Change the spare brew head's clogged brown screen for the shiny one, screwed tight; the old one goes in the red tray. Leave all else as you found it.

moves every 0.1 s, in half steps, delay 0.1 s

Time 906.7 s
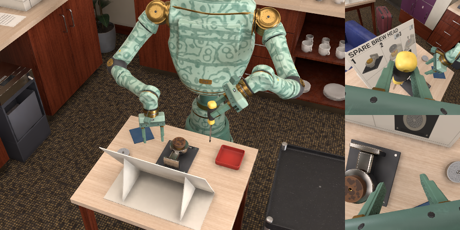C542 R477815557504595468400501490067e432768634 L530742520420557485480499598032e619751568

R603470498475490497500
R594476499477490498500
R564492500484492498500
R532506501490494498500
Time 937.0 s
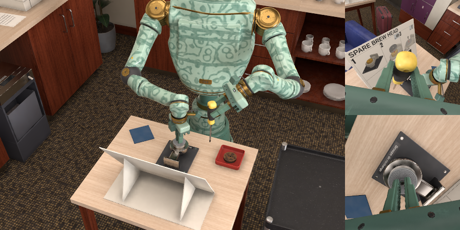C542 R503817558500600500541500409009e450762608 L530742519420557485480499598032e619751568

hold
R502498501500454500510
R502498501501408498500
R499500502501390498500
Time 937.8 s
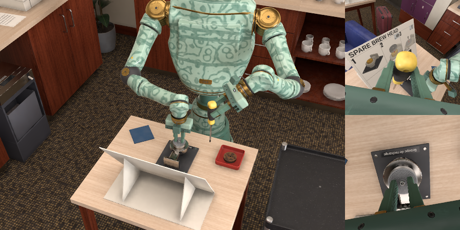C542 R503817558500600500598500479019e450762608 L530742519420557485480499598032e619751568

R502500501501386498500
R499500502501388498500
R497498501500388500500e501502503
R500498500500388500500
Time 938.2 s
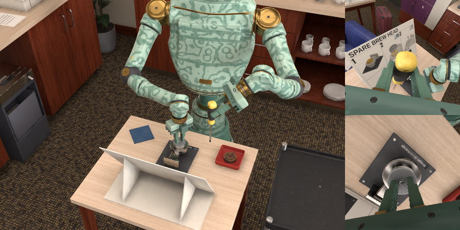C542 R503817558501600500587499550019e450762608 L531742519420557485480499598032e619751568

R502498501501388498500
R499500502501388498500
R499500502500386500500
R500500500500388500500e503504499
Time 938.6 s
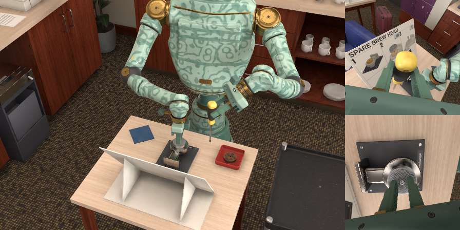C542 R503817558501600500521500598019e450762608 L531742519420557485480499598032e619751568

R500498500501388498500
R500498500501388498500
R500498500500386500500
R501500503500388500500
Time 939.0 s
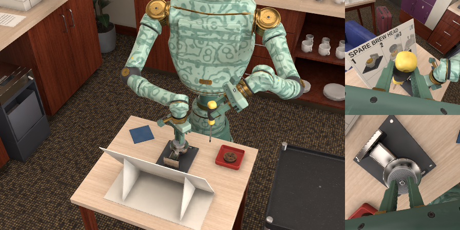C542 R503817558500600500433500575019e450762608 L530742519420557485480499598032e619752568

R499500502501388498500e503504503
R500498500501388498500
R500498500501388498500
R499500502501388498500
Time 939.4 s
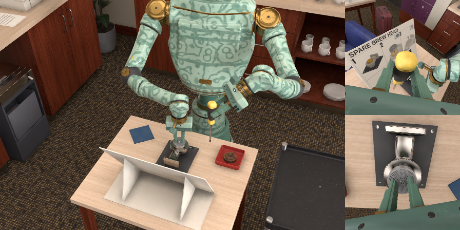C542 R503817558500600500401500511019e450762608 L531742519420557485480499598032e619751568

R499500502501388498500
R500498500501388498500
R500498500500404500489
R500500500500480500500e503506503
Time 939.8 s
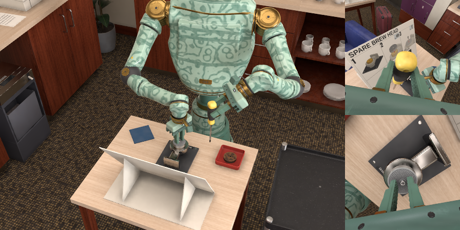C542 R503817558500600501433501426019e450762608 L530742519420557485480499598032e619751568

R501500503500562500500
R501500503499606502500
R501500503499614502497
R501500503497614501506
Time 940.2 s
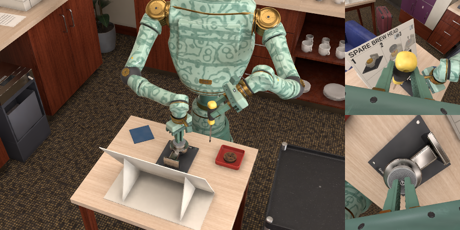C542 R503817558500600501423500436010e450762608 L530742519420557485480499598032e619752568

R501500503497612501500
R501500503500612500500e504504501
R501500503500612500500
R501500503499612502500
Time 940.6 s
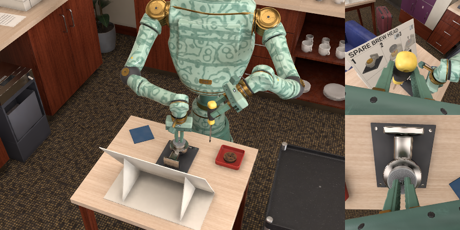C542 R503817558500600500401500514010e450762608 L530742519420557485480499598032e619751568

R501500503499614502500
R501500503500612500500
R501500503500612500500
R501500503500614500500e504504501
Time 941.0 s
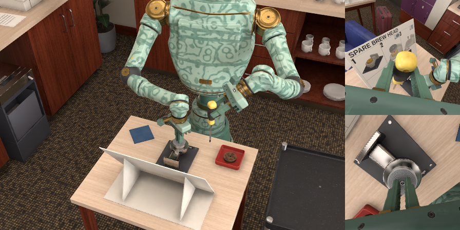C542 R503817558500600500453500588010e450762608 L530742519420557485480499598032e619751568

R501500503500614500500
R502500501499612502500
R502500501499612502500
R502500501500612500500
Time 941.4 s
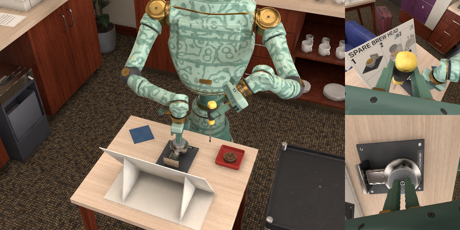C542 R503817558500600500535500594010e450762608 L530742519420557485480499598032e619751568

R501500503500614500500
R501500503500614500500e501506503
R501500503499612502500
R502500501497612501500
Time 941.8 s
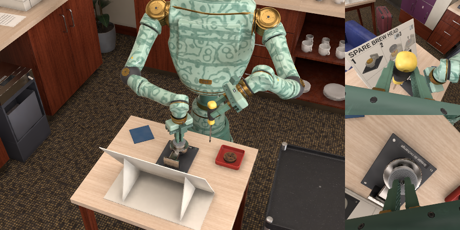C542 R503817558500600501593500537010e450762608 L530742519420557485480499598032e619752568

R502500501497612501500
R502500501500614500500
R501500503500612500500e501504503
R501500503498612499500
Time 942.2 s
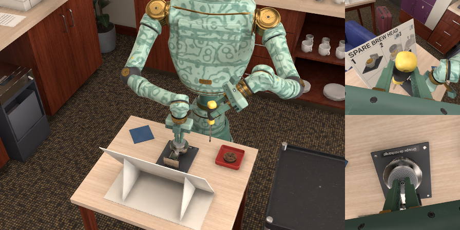C542 R503817558500600500594500466010e450762608 L530742520420557484480499598032e619752568

R501500503497596501510
R502500501500520500509
R500498500501438498500
R500498500501396498500
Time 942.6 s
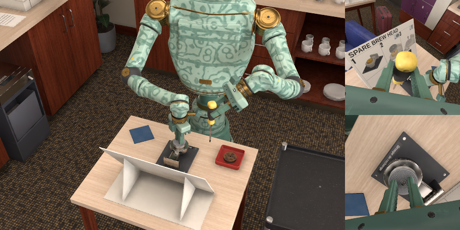C542 R503817558500600500553500415019e451763608 L530742520420557484480499598032e619752568

R497498501500386500500
R500498500500386500500e503504503
R500500500501386498500
R502500501503388499500
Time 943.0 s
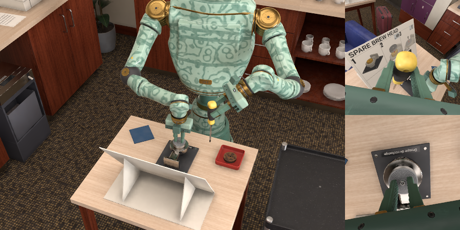C542 R503817558500600500598500479019e450762608 L530742519420557485480499598032e619752568

R499500502500388500500
R499498502501386498500
R499500502501388498500
R500498500500388500500
